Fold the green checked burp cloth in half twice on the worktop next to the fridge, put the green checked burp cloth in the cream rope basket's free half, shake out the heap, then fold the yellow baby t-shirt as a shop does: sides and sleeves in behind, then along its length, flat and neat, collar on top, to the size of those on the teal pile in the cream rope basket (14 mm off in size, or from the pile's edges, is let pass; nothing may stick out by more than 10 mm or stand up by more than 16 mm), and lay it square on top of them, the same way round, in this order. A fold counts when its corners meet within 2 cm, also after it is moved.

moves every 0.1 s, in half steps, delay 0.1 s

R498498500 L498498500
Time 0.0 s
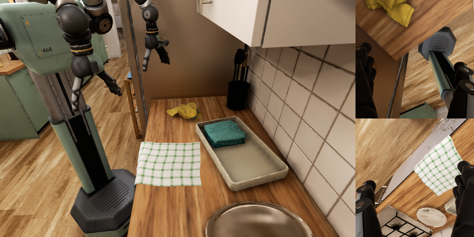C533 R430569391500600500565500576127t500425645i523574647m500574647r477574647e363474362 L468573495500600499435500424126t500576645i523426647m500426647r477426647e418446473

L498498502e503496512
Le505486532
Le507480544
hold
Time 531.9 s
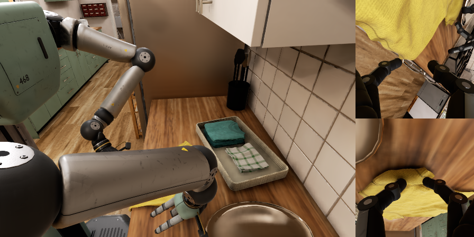C533 R502642333488594531407500463026t500477645i523602629m500520646r477603629e459532272 L451638357555567450550425456042t500531645i523399631m500471647r477399631e459556447

L476522480489504487500e451574497
L476522484491504487500e452566499
L476522486491502489500e454556505
L481520490491502493500e462542506
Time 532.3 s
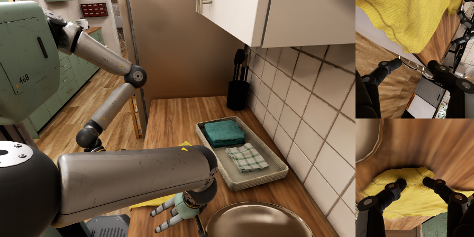C533 R502642333488594532407500463026t500477645i523602629m500520646r477603629e459532272 L445643354559559445543419459041t500531645i523399631m500471647r477399631e448573447

R496498502500502500500 L483516494493502495500e471530507
L490510497e477520509
R498498500500500500500 L494506497498500496500e483514510
hold
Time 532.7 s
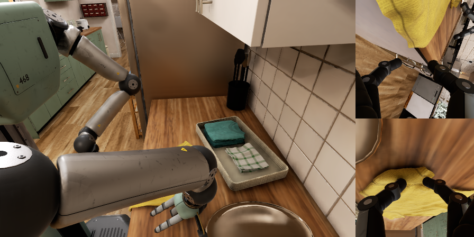C533 R502642333488594532407500464026t500477645i523602629m500520646r477603629e459532272 L442646352561554442539416462041t500531645i523399631m500471647r477399631e441581448

L496500500
hold
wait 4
R496496502
hold
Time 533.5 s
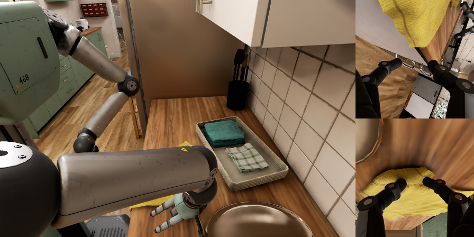C533 R502642333488594532407500464026t500477645i523602629m500520646r477603629e459532272 L442647352561553441538415463041t500531645i523399631m500471647r477399631e440582449

R498498502
hold
hold
Lt500504500m500496500
R498500502 L500500498t500507500m500492500e497500512
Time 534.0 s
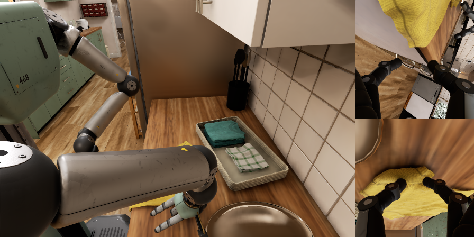C533 R502642333488594532407500464026t500477645i523602629m500520646r477603629e459532272 L442647352561553441538415463042t500531645i523399631m500471647r477399631e440582449

R498502502 L504504496500502500500t500511500m500489500e494502517
R498502502 L508506495t500511500m500490500e494502515
R498504502 L511508493m500493500e495502513
R498504502 L513508489498502498500e495502509
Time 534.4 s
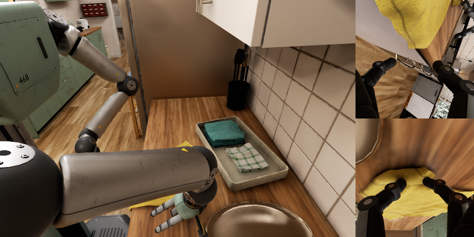C533 R502642333488594532407500464026t500477645i523602629m500520646r477603629e459533273 L444648351561553441538415462062t500540645i523399631m500461647r477399631e438583451

R498506502 L513510487e495502507
R498506502 L513510487498502500500e495502507
R498506502 L513508487e495502507
R498506502 L513510489498502500500e495504507
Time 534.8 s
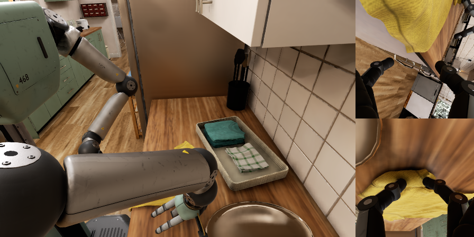C533 R502644333488594532407500464026t500477645i523602629m500520646r477603629e460534274 L447651347560552440537415463067t500543645i523399631m500458647r477399631e437584452

R498504504 L511508489e493504507
R498504504 L509506491500502498500e492506505
R500502502 L505504493e490506505
L502504496e491506509
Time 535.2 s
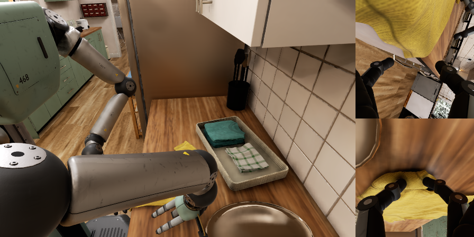C533 R502646334488594532407500464026t500477645i523602629m500520646r477603629e460535274 L450653345560552439536414463067t500543645i523399631m500458647r477399631e435586453

R498500502 L502500498e493504507
hold
L498498502
hold
hold
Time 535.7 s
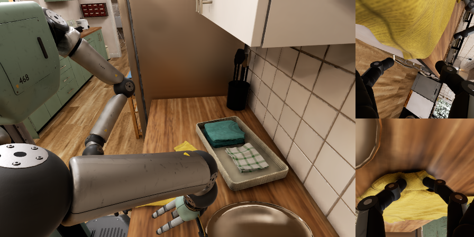C533 R502646334488594532407500464026t500477645i523602629m500520646r477603629e460535275 L450653344560552439536414463067t500543645i523399631m500458647r477399631e433587454

hold
R496502502
R496506502
R496508502
R498506502
R498504504
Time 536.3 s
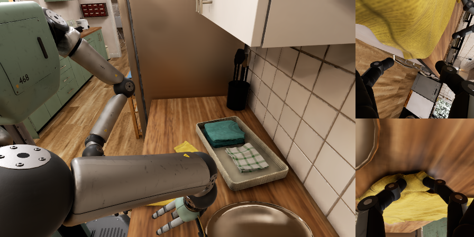C533 R502647334488594532407500464026t500477645i523602629m500520646r477603629e460536275 L450653344560552439536414463067t500543645i523399631m500458647r477399631e433587454

R496504502
Rt500499501
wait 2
Rt500498501
hold
Rt500502501m500497501
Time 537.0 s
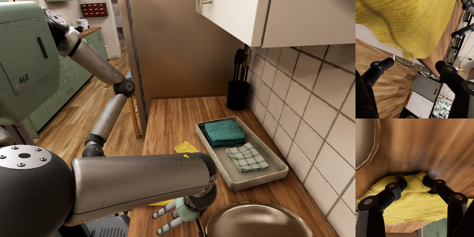C533 R502647334488594532407501464025t500478644i523602629m500520646r477603629e460536275 L450653344560552439536414463067t500543645i523399631m500458647r477399631e433587454

Rt500504500m500496500
Rm500495500
Rt500505500m500495500
Rm500495500
Rt500504500m500495500
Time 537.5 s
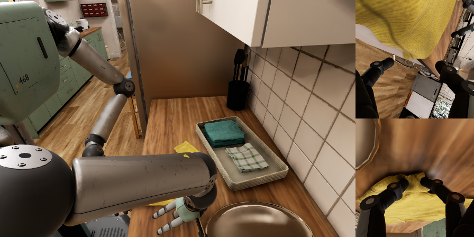C533 R503647334488594532407501464018t500481645i523602629m500516646r477603629e460536275 L450653344560552439536414463067t500543645i523399631m500458647r477399631e433587454

Rt500504500m500495500
Rt500504500m500495500
Rt500504500m500495500
Rt500504500m500495500
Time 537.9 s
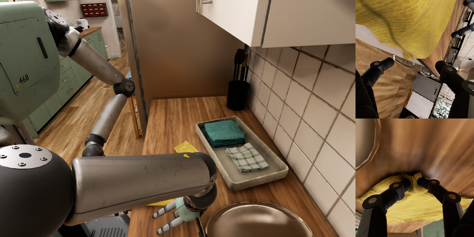C533 R503647334488594532407501464009t500485645i523602629m500511647r477603629e460536275 L450653344560552439536414463067t500543645i523399631m500458647r477399631e433587454

Rt500504500m500494500
Rt500504500
R496504500t500505500m500494499
Rt500502499m500495498
Rt500506498i500497502m500490496r500497503
R496504500t500509496i500495504m500485493r500494505
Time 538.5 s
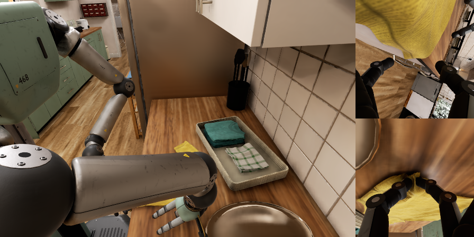C533 R503647334488594532407500464003t500488645i523602629m500508648r477603629e460536275 L450653344560552439536414463067t500543645i523399631m500458647r477399631e433587454

Rt500510496i500494505m500484492r500494505
Ri500494505r500494505
Ri500494505r500494505
Ri500493505r500494505
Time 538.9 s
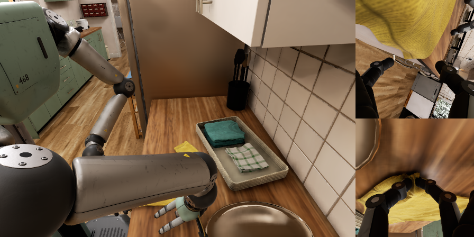C533 R503647334488594532407500464002t500488645i523596634m500507647r477597634e460536275 L450653344560552439536414463067t500543645i523399631m500458647r477399631e433587454

Ri500493504r500493505
Ri500493504
Ri500493504
Ri500494503r500498501
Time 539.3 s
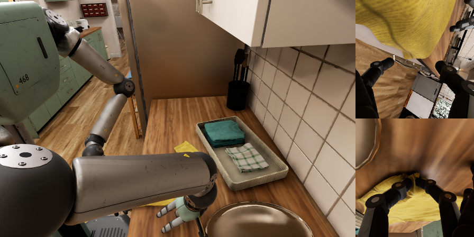C533 R503647334488594532407500464002t500488645i523588639m500507647r477589640e460536275 L450653344560552439536414463067t500543645i523399631m500458647r477399631e433587454

Ri500494503r500498501
Ri500495503r500497502
Rr500496502
Ri500496502
Ri500495503r500499501
Rr500498501
Rr500498501
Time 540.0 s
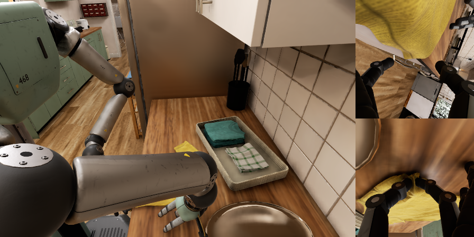C533 R502647334488594532407500464002t500488645i523582643m500507647r477585642e460536276 L450653344560552439536414463067t500543645i523399631m500458647r477399631e433587454

Rr500501499
Rr500500499
Rr500499500
Rr500497501
Rr500495502
Ri500497501
hold
L502498500498502500500e493502509
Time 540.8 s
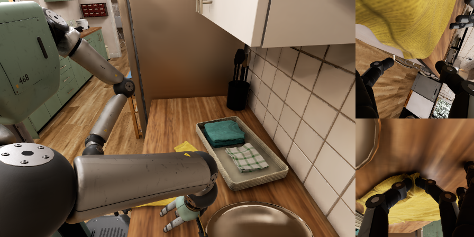C533 R502647334487594532407500464002t500488645i523582643m500507647r477579645e460536276 L450653344560552439536414463067t500543645i523399631m500458647r477399631e433587454

Ri500496502 L504498500498502498500e489504513
L506498499498502498500e489504511
L506496497496502498500e495500509
L510496499496504496500
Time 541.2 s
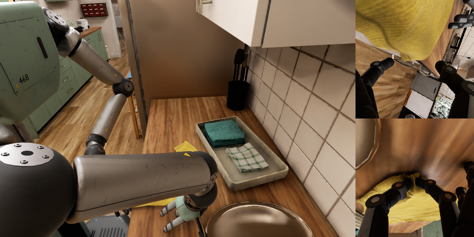C533 R502647334487594532407500464002t500488645i523581643m500507647r477578645e460536276 L452653344559550437535414464067t500543645i523399631m500458647r477399631e431588456

L510494497
L510496497498502496500
L508496497496502496500
L506496499496504498500
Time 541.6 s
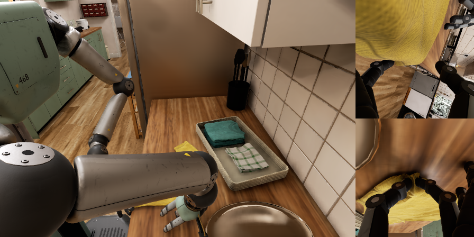C533 R502647334487594532407500464002t500488645i523581643m500507647r477578645e460536276 L454652343559547434532412465067t500543645i523399631m500458647r477399631e431587456

L506496499498504498500
L504496500
L502498500
hold
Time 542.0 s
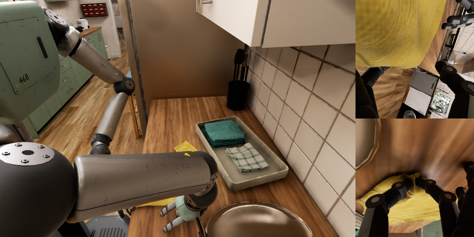C533 R502647334487594532407500464002t500488645i523581643m500507647r477578645e460536276 L455651343558546433530411466067t500543645i523399631m500458647r477399631e432586457

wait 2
L496496504t500499500i500498498m500502500r500498498
Lt500495500i500500499m500507500r500500499
L497494506500498498500t500499500i500498498m500501500r500498498
L497494506t500496500m500503500
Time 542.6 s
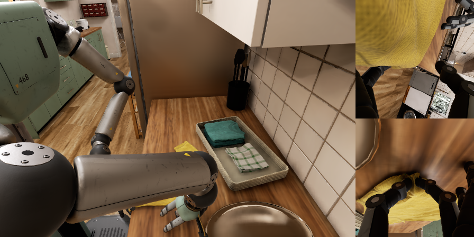C533 R502647334487594532407500464002t500488645i523581643m500507647r477578645e460536276 L455651343558546433530411466065t500543645i523400631m500460647r477400631e432586457

L494494505500500500500t500498500i500497497m500503500r500497497
L494494505t500494500i500499499m500509499r500499499
L494492505t500498500i500497497m500502500r500497497
L494492505t500495500m500503500
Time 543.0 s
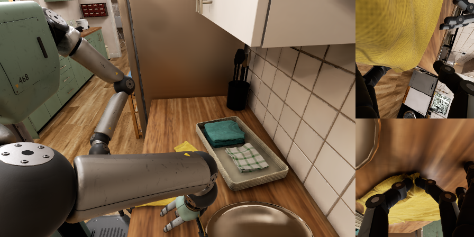C533 R502647334487594532407500464002t500488645i523581643m500507647r477578645e460536276 L455650344559545433530411466057t500539645i523401633m500465647r477401633e432586458

L492494505t500499500m500502500
L490494505t500496499i500498498m500507499r500498498
L489492505t500498500i500496496m500502500r500496496
L491492507t500495500m500503500
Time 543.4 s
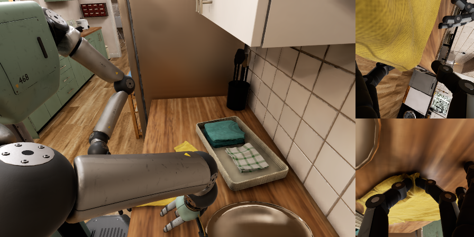C533 R502647334487594532407500464002t500488645i523581643m500507647r477578645e460536276 L453649345559545433530411466050t500536645i523402633m500469646r477402633e432586459

L491494507
L489496505t500495500m500503500
L488496503t500495500m500503500
L490496503t500495500m500504500
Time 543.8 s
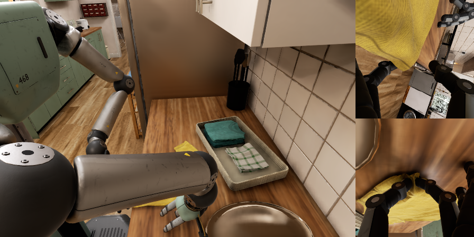C533 R502647334487594532407500464002t500488645i523581643m500507647r477578645e460536276 L452648346559545433530411466043t500532645i523402633m500472646r477402633e431586460

L492498505t500495500
L492498505t500498500i500496496m500503500r500496496
L494498505t500495499i500498498m500508498r500498498
L494500503t500498500i500495496m500502500r500495496
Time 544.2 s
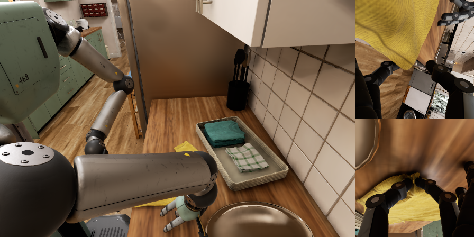C533 R502647334487594532407500464002t500488645i523581643m500507647r477578645e460536276 L450647347559545433530411466034t500527645i523402633m500475646r477402633e431586461

Li500495496r500495496
Lt500496499i500496497m500504499r500496497
Lt500499501i500497497m500500501r500497497
Lt500498500i500499499m500503500r500499499
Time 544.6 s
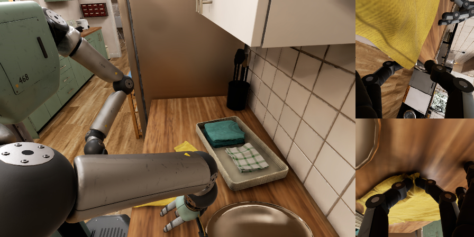C533 R502647334487594532407500464002t500488645i523581643m500507647r477578645e460536276 L449647347559545433530411466026t500524644i523399631m500480645r477399631e430586461

Lt500500501i500498498m500498501r500498498
Li500497497r500497497
L498500502t500497500i500498498m500502500r500498498
Lt500495500m500504501
L498500504t500495500
L496502504t500495500m500504500
L496504504t500495500i500497497m500506500r500497497
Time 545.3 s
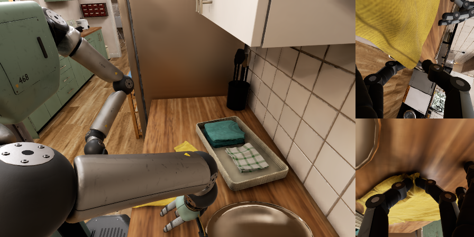C533 R502647334487594532407500464002t500488645i523581643m500507647r477578645e460536276 L450647347559545433530411466020t500520645i523400632m500482647r477400632e430586461

Lt500495500m500506500
L498502504t500495500m500505500
L496504504t500495500m500506500
L496504504t500495500m500506500
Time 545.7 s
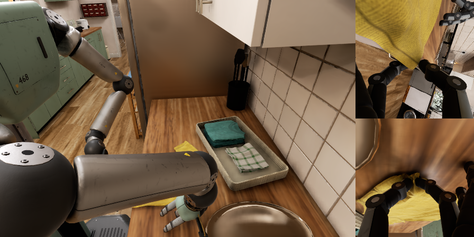C533 R502647334487594532407500464002t500488645i523581643m500507647r477578645e460536276 L449648348559545433530411466009t500515645i523401632m500488647r477401632e430586461

L496504502t500495500m500506500
L496504502t500495500m500506500
L496502502t500495500m500507499
Lt500494500m500508499
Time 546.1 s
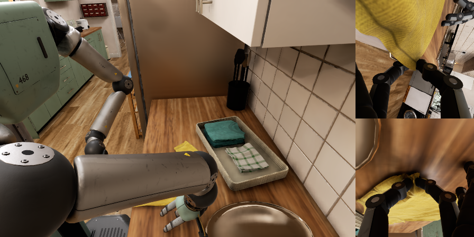C533 R502647334487594532407500464002t500488645i523581643m500507647r477578645e460536276 L449650348559545433530411466001t500511645i523401632m500492648r477401632e429587461

L498500502t500497499m500505498
Lt500493497i500498498m500511495r500498498
Lt500489495i500501501m500516492r500501501
Li500505504m500516493r500505504
Li500506505r500506505
Li500506505r500506505
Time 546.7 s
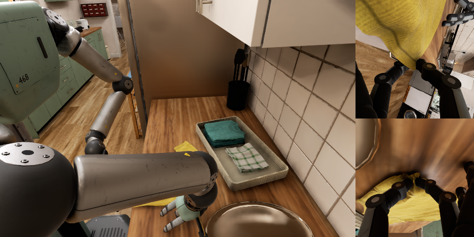C533 R502647334487594532407500464002t500488645i523581643m500507647r477578645e460536276 L449650349559545433530411466000t500510646i523404635m500493648r477404635e429587461

Li500505504r500505504
hold
L498498500498500500500i500503502r500503502
R496502500 L498498500496498502500
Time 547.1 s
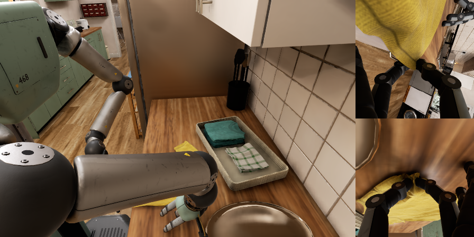C533 R502647334487594532407500464002t500488645i523581643m500507647r477578645e460536276 L449650349559545433530411466000t500510646i523410640m500493648r477410640e429587461

R496498500498502498500 L498496502495496507500
R496494502 L498494502493494509500
R496490504498504498500 L498492502491490511500
R497486506496504498500t500508497m500486494 L496492502487488513500
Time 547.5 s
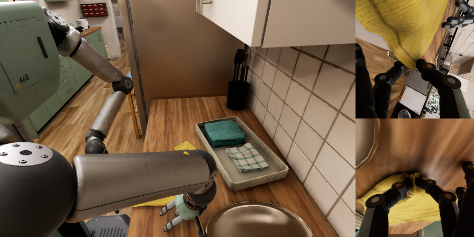C533 R502647334488595530406500465002t500488645i523579645m500507647r477578645e460535275 L449649349559545433536411471000t500510646i523413641m500493648r477413641e429587462

R497482508494504499500t500506498i500501500m500490496r500501500 L494490503486488518500
R497482510494504499500t500505498i500504498m500492496r500504498 L496490504484488520500
R497482512494504497500i500506497r500507497 L498490504484486518500
R495484513494504499500i500507496r500507496 L499490506484486518500e497500506
